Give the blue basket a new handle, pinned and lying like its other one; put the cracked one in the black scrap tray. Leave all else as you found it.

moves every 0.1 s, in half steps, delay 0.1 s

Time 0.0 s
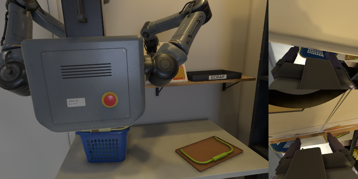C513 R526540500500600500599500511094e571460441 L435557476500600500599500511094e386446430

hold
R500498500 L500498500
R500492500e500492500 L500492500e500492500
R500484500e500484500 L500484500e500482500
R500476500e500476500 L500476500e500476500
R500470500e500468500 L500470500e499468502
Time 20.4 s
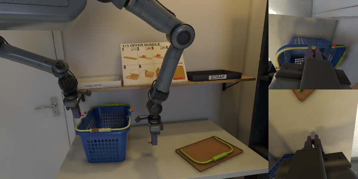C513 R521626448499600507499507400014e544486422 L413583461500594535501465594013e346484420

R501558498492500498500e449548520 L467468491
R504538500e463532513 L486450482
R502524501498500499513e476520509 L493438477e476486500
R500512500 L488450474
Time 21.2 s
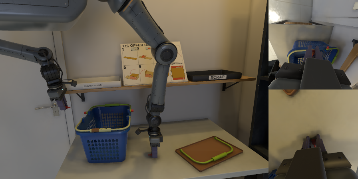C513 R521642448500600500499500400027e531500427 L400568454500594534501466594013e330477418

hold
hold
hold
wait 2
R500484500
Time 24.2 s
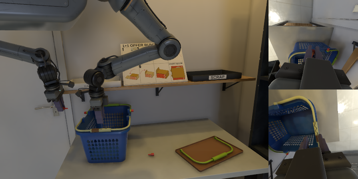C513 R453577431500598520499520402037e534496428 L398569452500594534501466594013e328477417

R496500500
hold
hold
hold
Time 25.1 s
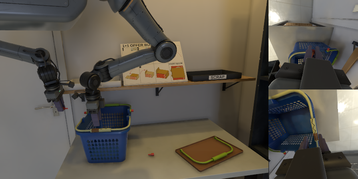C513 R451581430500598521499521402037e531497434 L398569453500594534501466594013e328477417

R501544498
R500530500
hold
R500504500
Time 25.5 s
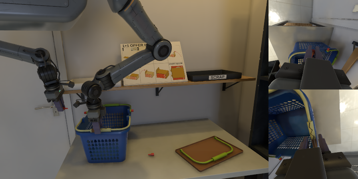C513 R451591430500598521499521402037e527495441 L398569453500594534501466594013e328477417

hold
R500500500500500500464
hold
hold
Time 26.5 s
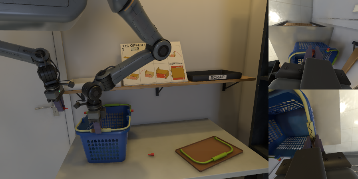C513 R451591430500598521499521402017e527495441 L398569453500594534501466594013e328477417

R501470498
R501468485
R500468471
R505470461
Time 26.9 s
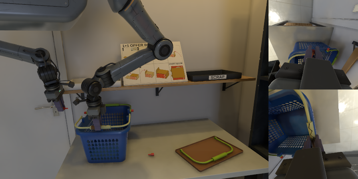C513 R451586429500598521499521402017e529495439 L398569453500594534501466594013e328477417

R516472457498500499500
R536474462494500499500
R558476470491500500500
R580476480488498501500
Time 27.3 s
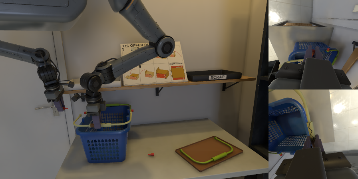C513 R455580420500598519499519402017e532491440 L398569452500594534501466594013e328477417

R594474489487498500500
R599476487485500499500
R592476488485500499500
R568482492488500501500
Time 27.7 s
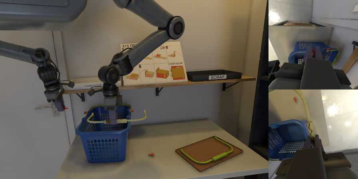C513 R475574417500600509500509400017e544471443 L398569452501594534501466594013e328477417

R545490494493500501500
R520496496
R504498500
hold
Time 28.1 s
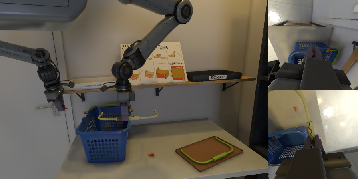C513 R486571415500600503500503400017e550458441 L398569453500594534501466594013e328477417

hold
B500499500
R500500500 B496494503
B489486507
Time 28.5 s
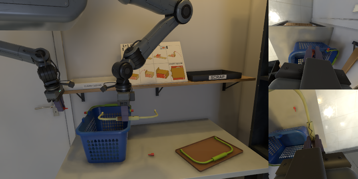C513 R486571416500600503500503400017e550458441 L398569453500594534501466594013e328477417

B482477513
B476468518
B470461522
B466456525
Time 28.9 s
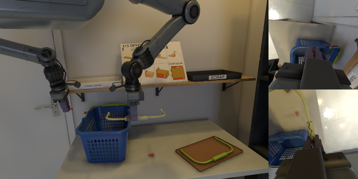C513 R498571415500600503504503400017e559458443 L409569448499594534497466594013e338477410

B464452527
B463450527
B463450527
B464453526
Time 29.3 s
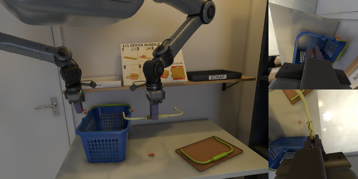C513 R521571416500600503513503401017e578458448 L429569441496594534489466593013e361477398

B467457524
B472463521
B478471517
B485480512
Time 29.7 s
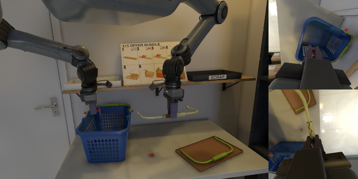C513 R540571418499600503520503402017e596458455 L447569437494594534482466592013e383477388

B492489506
hold
hold
hold
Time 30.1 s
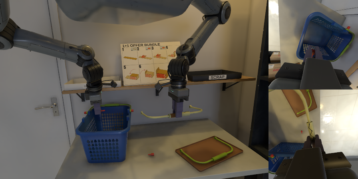C513 R544571419499600503522503402017e601458457 L451569436493594534481466592013e389477386

hold
hold
hold
R512496508
R530490516
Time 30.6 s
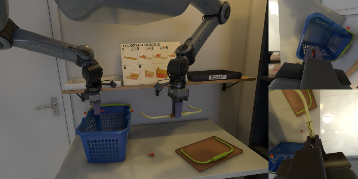C513 R543571419499600503521503402017e601458457 L450569436493594534481466592013e389477386

R553484529502502501500
R571478538
R581474545502502501500
R583474548504502502500
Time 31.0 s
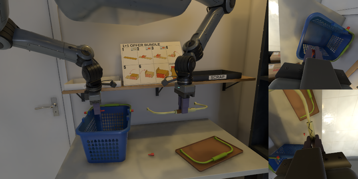C513 R554568425499600503521503402017e605445455 L450569436493594534481466592013e389477386

R586474547504502500500
R586474547
R583474548502502501500
R582472545504502502500e499434473
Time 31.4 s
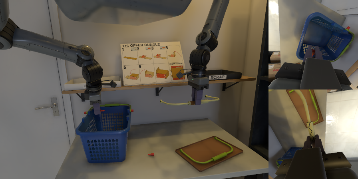C513 R573562435499600506519506402017e607425450 L450569436493594534481466592013e389477386

R585470545504502500500e498442472
R584470546504502500500e495448478
R583470548504502500500e493456481
R582470545504504500500e492462483
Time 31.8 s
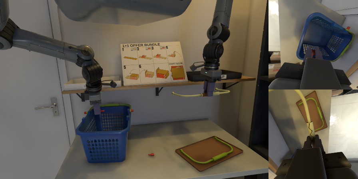C513 R592555446498600509518509402017e607411445 L450569436493594534481466592013e389477386

R582468545e494468484
R582464547504504500500
R582462547506504501500
R579462544506504501500
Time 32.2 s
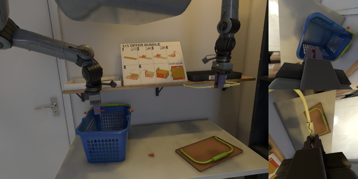C513 R610548457498599512515512402017e605403441 L450569436493594534481466592013e389477386

R577458543506504501500
R570458540506504501500
R553466529504504500500
R531478519504502500500
